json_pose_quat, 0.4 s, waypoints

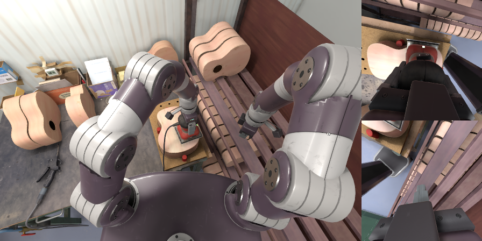R 331 -257 1020, 1 0 -100, 86 -50 1, 0. L 405 -25 968, -5 -3 -100, -94 -34 6, 80. Base. Camera 7 0 1660, 52 1 -86, 2 -100 0
{"right": {"position": [0.331, -0.257, 1.020], "rotation": [0.003, 0.867, 0.498, 0.003], "gripper": 0.000}, "left": {"position": [0.405, -0.025, 0.968], "rotation": [0.027, 0.819, -0.573, -0.014], "gripper": 0.080}, "base": [0.000, 0.000, 0.000]}

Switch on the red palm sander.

{"right": {"position": [0.332, -0.257, 1.019], "rotation": [0.003, 0.867, 0.498, 0.002]}, "left": {"position": [0.474, 0.018, 0.962], "rotation": [0.013, 0.819, -0.573, -0.008], "gripper": 0.070}}
